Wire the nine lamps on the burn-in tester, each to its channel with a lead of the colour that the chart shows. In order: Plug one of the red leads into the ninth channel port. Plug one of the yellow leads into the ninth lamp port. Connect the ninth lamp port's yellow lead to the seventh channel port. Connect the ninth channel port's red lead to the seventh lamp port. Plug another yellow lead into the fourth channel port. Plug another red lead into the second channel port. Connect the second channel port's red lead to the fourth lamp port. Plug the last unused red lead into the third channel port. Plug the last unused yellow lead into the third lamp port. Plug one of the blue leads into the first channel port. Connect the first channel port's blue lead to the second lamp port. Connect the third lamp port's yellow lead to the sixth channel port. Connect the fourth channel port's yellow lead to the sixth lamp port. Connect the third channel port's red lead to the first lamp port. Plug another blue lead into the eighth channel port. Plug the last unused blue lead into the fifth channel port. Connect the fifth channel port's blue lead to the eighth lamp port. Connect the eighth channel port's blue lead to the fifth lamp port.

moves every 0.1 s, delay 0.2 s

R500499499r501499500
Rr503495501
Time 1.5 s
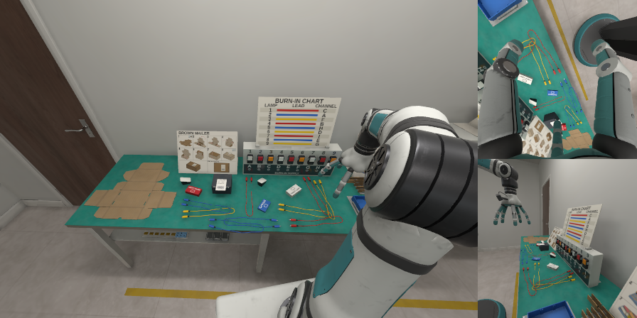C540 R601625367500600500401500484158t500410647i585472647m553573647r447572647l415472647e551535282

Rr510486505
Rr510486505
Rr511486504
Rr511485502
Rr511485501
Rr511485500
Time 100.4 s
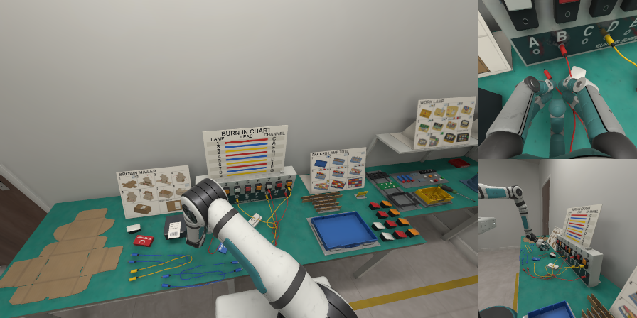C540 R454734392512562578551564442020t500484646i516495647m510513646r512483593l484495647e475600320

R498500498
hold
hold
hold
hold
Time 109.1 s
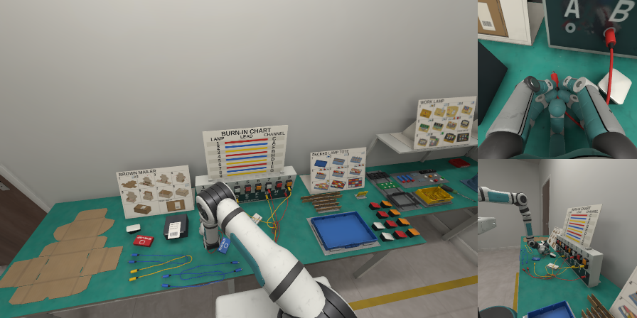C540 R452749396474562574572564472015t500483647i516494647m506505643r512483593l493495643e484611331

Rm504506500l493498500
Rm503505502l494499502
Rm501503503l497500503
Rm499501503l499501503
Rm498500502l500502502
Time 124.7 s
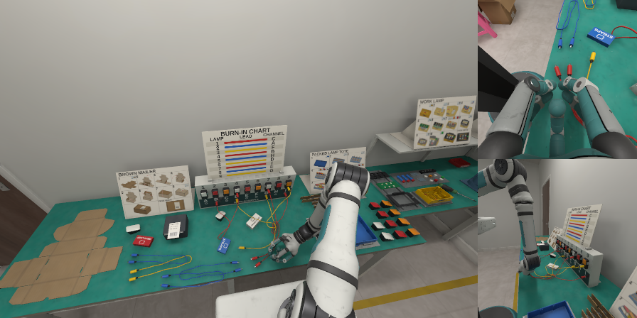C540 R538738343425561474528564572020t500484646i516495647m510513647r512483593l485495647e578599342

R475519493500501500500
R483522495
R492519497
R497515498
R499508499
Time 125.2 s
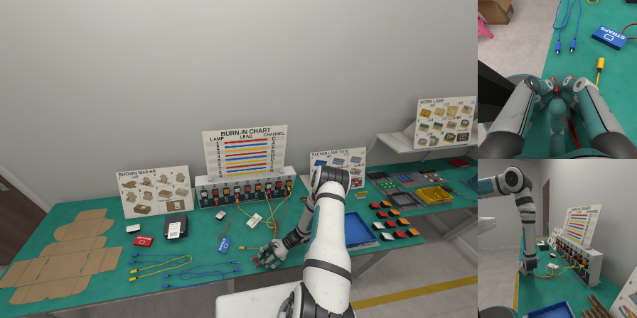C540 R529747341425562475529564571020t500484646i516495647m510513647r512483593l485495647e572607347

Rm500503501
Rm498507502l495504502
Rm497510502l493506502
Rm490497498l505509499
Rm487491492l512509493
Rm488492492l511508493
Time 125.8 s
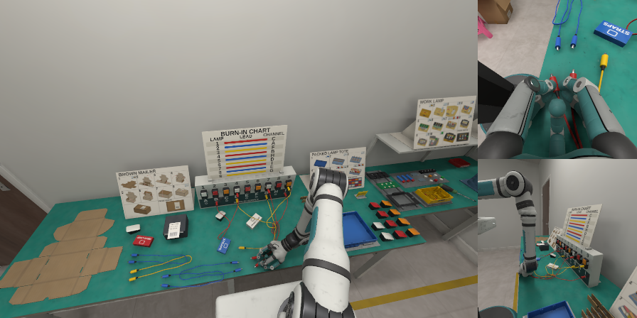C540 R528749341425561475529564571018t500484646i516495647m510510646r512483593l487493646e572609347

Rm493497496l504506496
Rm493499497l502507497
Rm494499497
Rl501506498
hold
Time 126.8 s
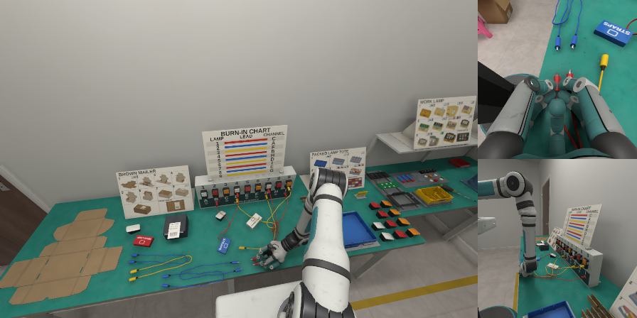C540 R528749341425562475529564571014t500484646i516495647m505506643r512483593l491496644e572609347

Rm490491491l511506492
hold
hold
hold
hold
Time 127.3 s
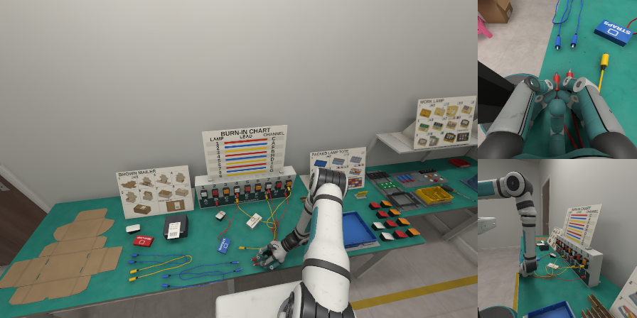C540 R528749341425562475529564571014t500484647i516495647m506505642r512483593l492495643e572609347

hold
R502488500
R502476502
R500468506500504500500
R496463510500510500500
R489460517500519500500
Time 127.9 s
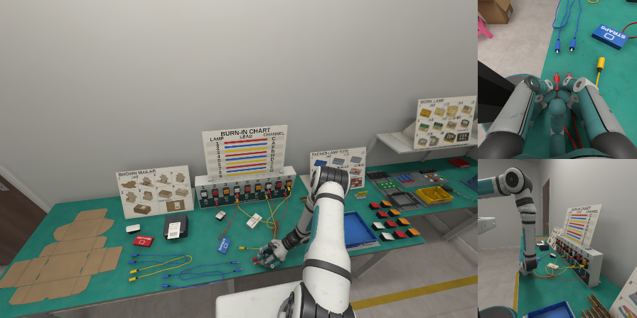C540 R529741342425562477531564571014t500484647i516495647m506505642r512483593l492495643e572601346

R482460523500526500500
R478462526500530500500
R475466528500531500500
R472476530500530501500
R470486531501529501500
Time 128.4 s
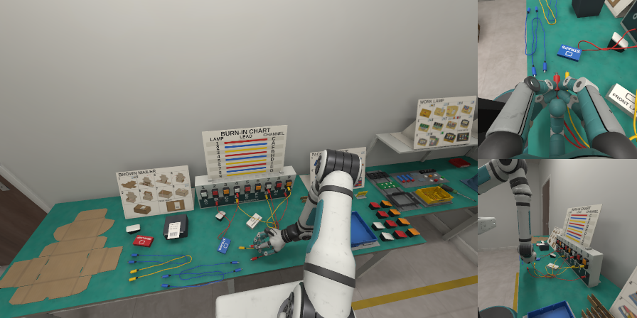C540 R520722354423563509557563552014t500484647i516495647m506505642r512483593l492495643e564580340

R470495532501528500500
R469500531500527500500
R469503531500527500500
R469504531501527500500
R469504531501527499500
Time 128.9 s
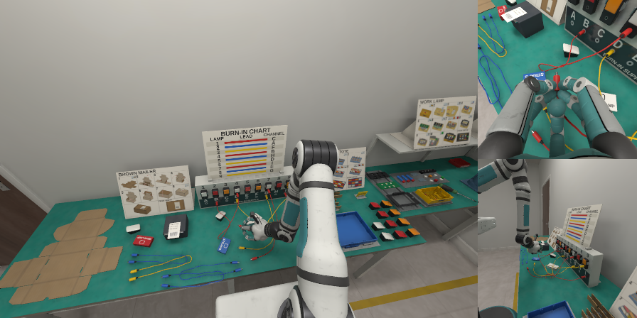C540 R505718373437563545575564516014t500484647i516495647m506505642r512483593l492495643e541576341

R469506533501527499500
R470507535501527499500
R473511536501528500500
R478515537500529500500
R483521536500522500500
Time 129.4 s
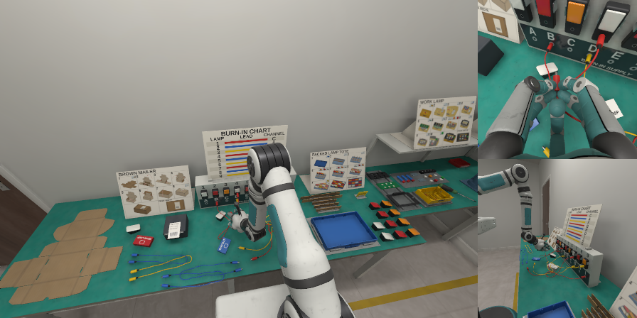C540 R489722394470563572573563475014t500484647i516495647m506505642r512483593l492496643e512581338

R487526533500513500500
R493526527
R496523519
R499515510
R500506503
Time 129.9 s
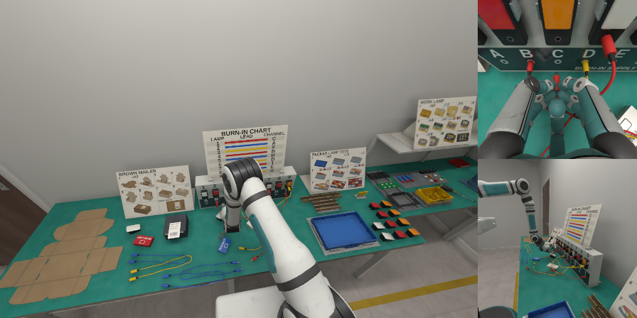C540 R484733409487563576566563459014t500484647i516495647m506505642r512483593l492496643e503596340

hold
hold
hold
hold
hold
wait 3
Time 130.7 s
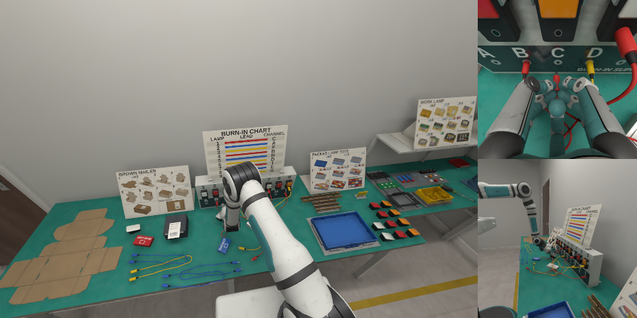C540 R483736411487563576566563459014t500484647i516495647m506505642r512483593l492496643e503598341

R502499500
hold
hold
R501499500500501500500
R500499505498503499500
R499500510497504499500
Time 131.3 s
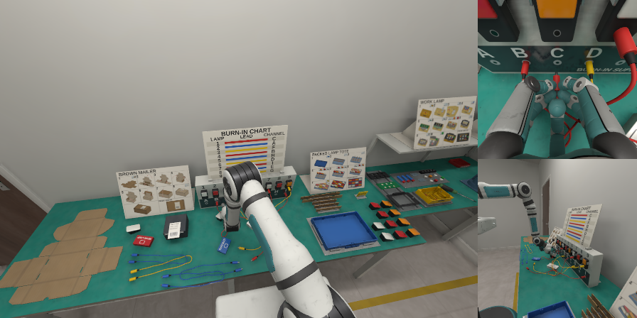C540 R483736411487563576566563459014t500484647i516495647m506505642r512483593l492496643e503598341

R499500512497503500500
R500500512498502500500
R500499510
R500499507
R499499506
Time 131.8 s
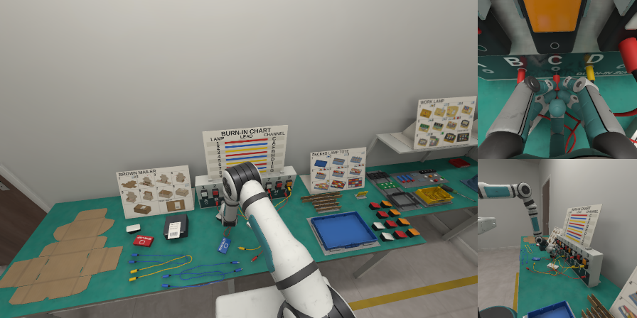C540 R483737417492567574565560453014t500484647i516495647m506505642r512483593l492496643e503599341

R499498508
R499497510t500501500
R499496511l512503492
R499495512m492488490l513502492
R499494512l514500492
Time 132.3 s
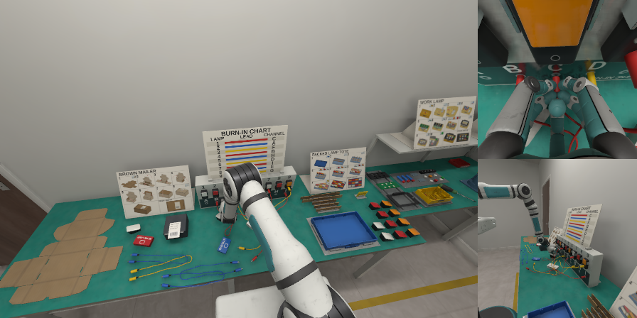C540 R482737420492567574565560453014t500484647i516495647m504508643r512483593l490499643e503599342

R499495510t500499500l514501492
R500495509
R500497507
R501499504
R501500500
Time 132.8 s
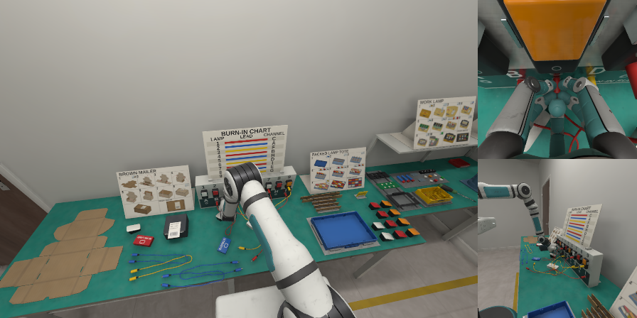C540 R482736422492568573565559452015t500484647i516495647m504509643r512483593l489499643e504599343

R502500496
R502500497
Rm491490491
Rt500502500l512505492
Rt500503499
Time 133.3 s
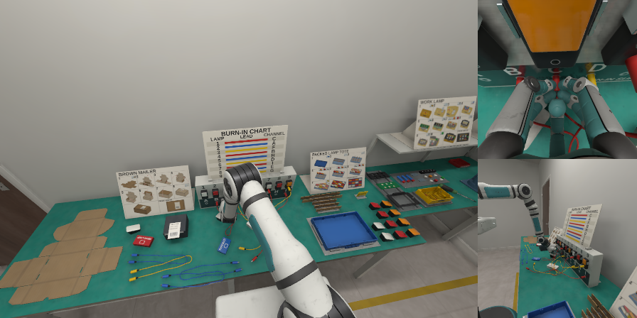C540 R482737420492567574565560453014t500484647i516495647m506505642r512483593l492495643e503599342

Rt500505498
Rt500505497
Rt500505497m503504500l496499500
Rt500505496m504506500l493498500
Rm504506500l493497500
Rt500502499m504506500l493497500
Rt500499501m504505501
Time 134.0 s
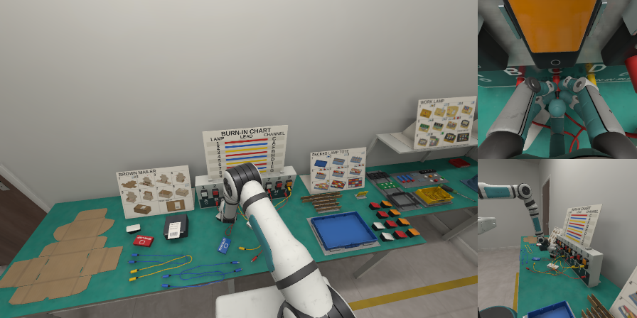C540 R482737420492566574565560453015t500488644i516495647m509510642r512483593l487495642e503599342

Rt500496503m502502501l498499500
R501499499t500494504
Rt500493505l501500500
Rt500496503
Rt500501499m499500502l501501502
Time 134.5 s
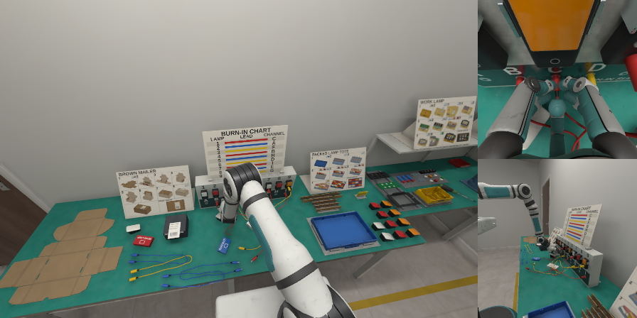C540 R482737420492567574565560453023t500480649i516495647m512513643r512483593l483493642e503599342

Rt500503498m497499502l502502502
Rt500503498l503502502
Rm498500502l501501502
R501497497t500501499
R501489489
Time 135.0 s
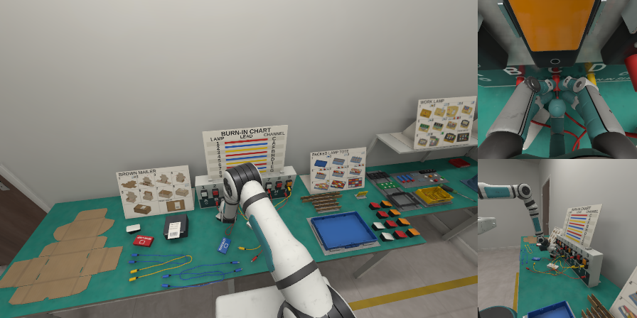C540 R482737420492567574565560453020t500483647i516495647m510513645r512483593l485495645e503599342

R499479480
R495473471499499498500
R490473466497497495500
R485474464493492490500
R481477463490487486500l500500501
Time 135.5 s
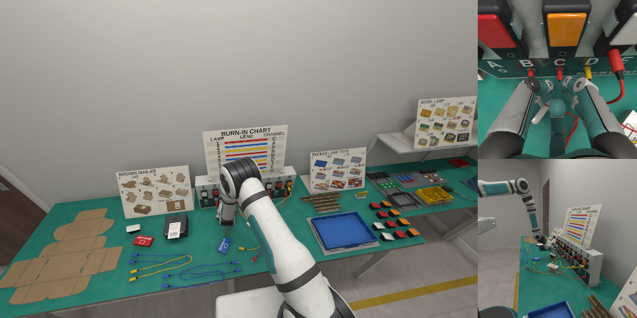C540 R480727408492568573568557454020t500484647i516495647m509513646r512483593l485495646e500587336

R478481460488482485500
R475485456486480486500
R473490454484478489500
R472493454484476491500
R472494454484473495500
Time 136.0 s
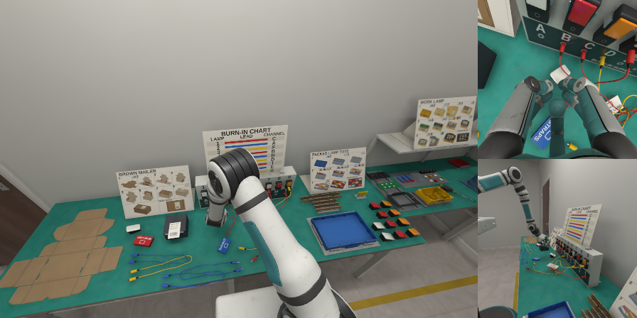C540 R467718386491584553591529470020t500484647i516495647m509513646r512483593l485495647e497571323

R472495454483472499500
R472495455483471501500
R469496458485470503500
R464498465487471506500
R459500473489473509500
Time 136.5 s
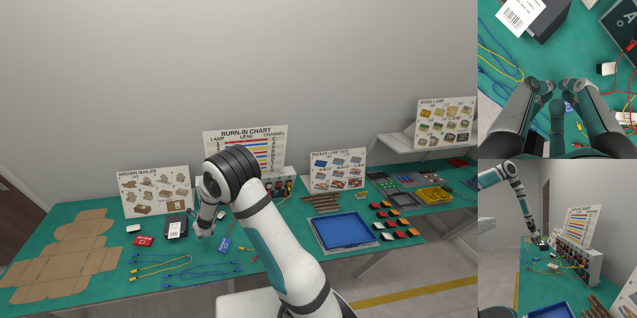C540 R451716361475595518596523513020t500484647i516495647m509513646r512483593l485495647e496565316

R455502480492474513500
R451503483494475516500
R450503484497476519500
R450504484499477522500
R450504484501478524500
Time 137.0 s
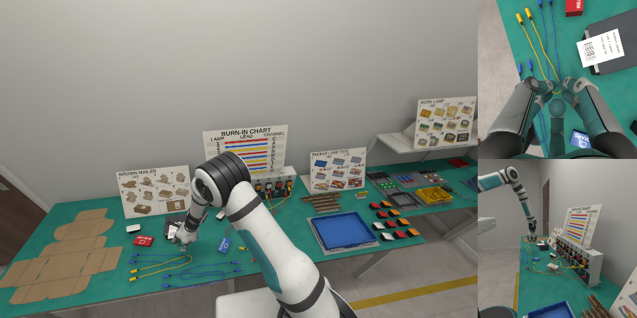C540 R423718348449585487569549554020t500484647i516495647m509513646r512483593l485495647e490574319

R452505484503480525500
R458508486504484523500
R464512488505488519500
R468521490503494512500
R470531490501498506500
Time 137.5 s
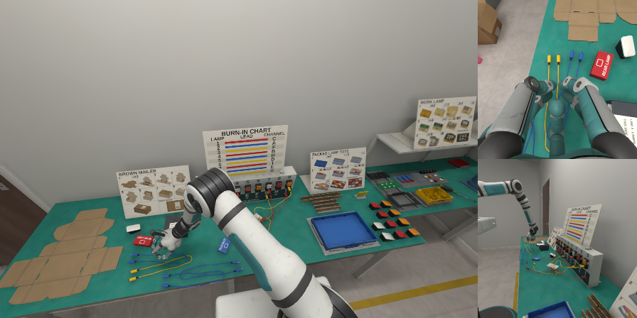C540 R401721340429565473530563572020t500484647i516495647m509513646r512483593l485495647e482591323

R476531491
R484524494
R492514497
hold
hold
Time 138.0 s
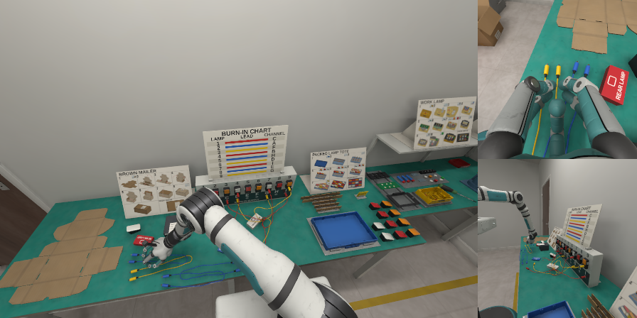C540 R389735337426561472526564573020t500484647i516495647m509513646r512483593l485495647e475607322

hold
hold
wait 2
R492503496500499500500
R483507493
R476511490500498499500
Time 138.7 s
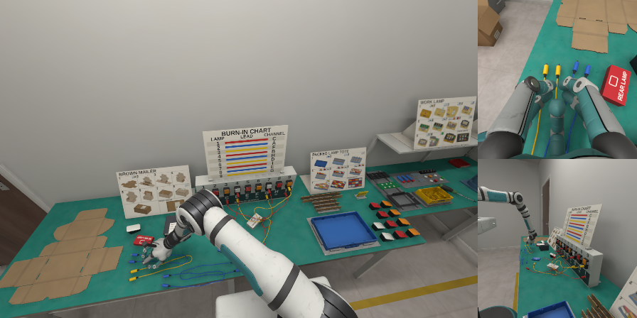C540 R388736336426561472525564573020t500484647i516495647m509513646r512483593l485495647e474609321

R474514490
R479518491500499500500
R487521494
R494518497
R498513498
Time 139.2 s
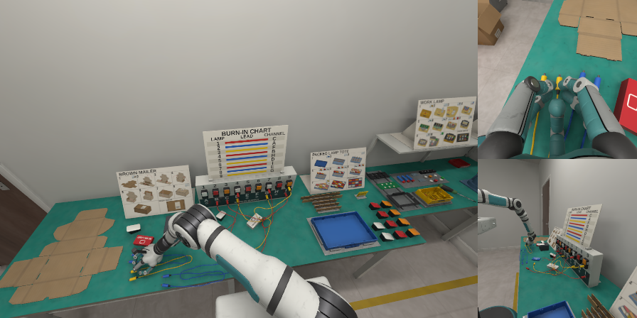C540 R376746332428562470524564573020t500484647i516495647m509513646r512483593l485495647e470622317

R500506499
R501502499l499501500
Rm499503502l497503500
Rm499505503l496505500
Rm498507504l495507501
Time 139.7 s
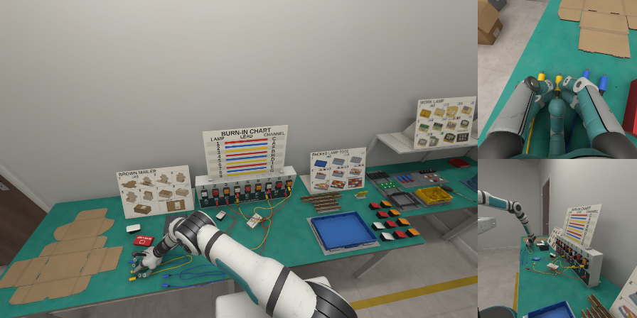C540 R375749332427562470524564573019t500484647i516495647m510511646r512483593l486493646e469627316

Rm499509504l494508501
Rm499511503l494509502
Rm499505502l499504501
Rm491487491l513504493
hold
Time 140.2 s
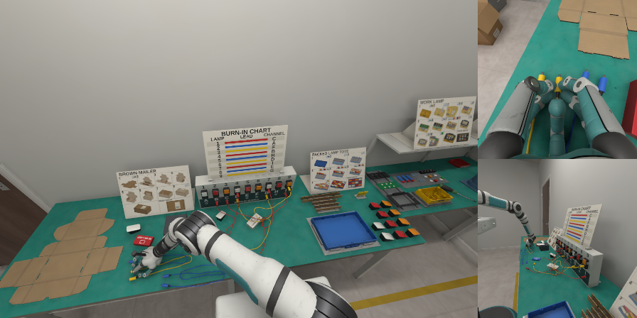C540 R375748332427561470524564573019t500484647i516495647m509512647r512483593l485496646e469626317

Rm493490493l509502495
Rm494495496l503505498
hold
Rm494494495
hold
